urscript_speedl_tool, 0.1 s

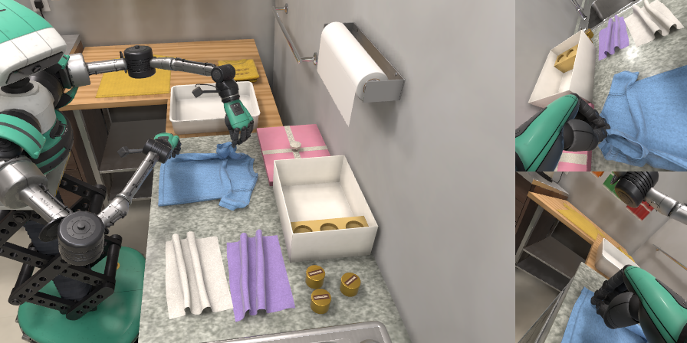R -304 830 1075, -2 94 34, -7 -35 94, 0, tips 14 47 120, 24 50 125, 3 49 125, -12 51 121, -28 53 109. L -71 777 1086, -6 99 9, -54 -11 83, 0, tips 14 -48 123, 22 -54 127, 4 -45 124, -12 -47 122, -27 -49 109. Base. Camera 890, 0 64 77, 100 0 0

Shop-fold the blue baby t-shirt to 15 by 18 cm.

speedl(in_tool([-0.002, -0.024, 0.005, -0.21, -0.06, 0.02]), a=5) # right
rq_move(255) # right
set_thumb([0.000, 0.000, 0.000]) # right
set_index([0.000, 0.000, 0.000]) # right
set_middle([0.000, 0.000, 0.000]) # right
set_ring([0.000, 0.000, 0.000]) # right
set_little([0.000, 0.000, 0.000]) # right
speedl(in_tool([0.035, -0.074, 0.044, -0.03, -0.01, 0.11]), a=5) # left
rq_move(255) # left
set_thumb([0.000, 0.000, 0.000]) # left
set_index([0.000, 0.000, 0.000]) # left
set_middle([0.000, 0.000, 0.000]) # left
set_ring([0.000, 0.000, 0.000]) # left
set_little([0.000, 0.000, 0.000]) # left
set_base([0.000, 0.000, 0.00])
